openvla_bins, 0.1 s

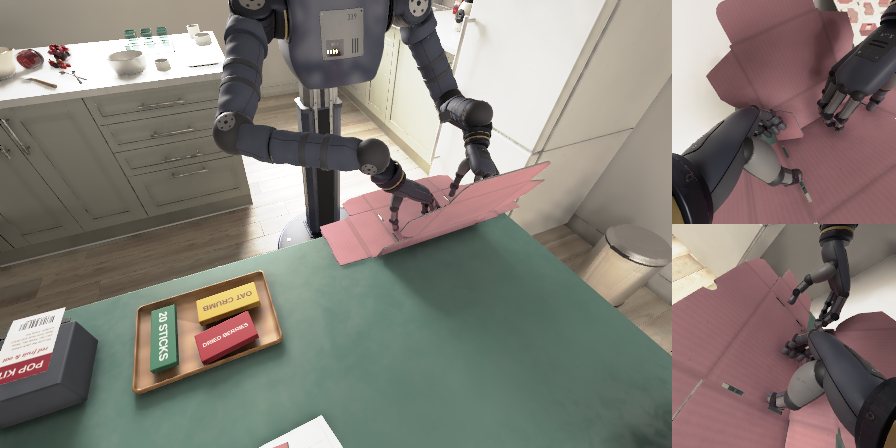R 184 -6 782, 9 84 54, 94 -26 24, 67, tips 14 7 124, 20 88 125, 4 89 125, -12 90 121, -28 91 108. L 319 -64 805, -28 86 42, -22 -48 85, 69, tips 15 -5 125, 21 -88 125, 4 -89 125, -12 -89 122, -28 -92 108. Base. Camera 1419, 0 -72 -70

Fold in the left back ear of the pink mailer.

128 128 128 128 128 128 203 128 128 128 128 128 128 128 128 128 128 128 128 128 128 128 123 127 124 128 128 126 184 128 128 128 128 128 129 128 128 128 128 128 128 128 128 128 128 128 128
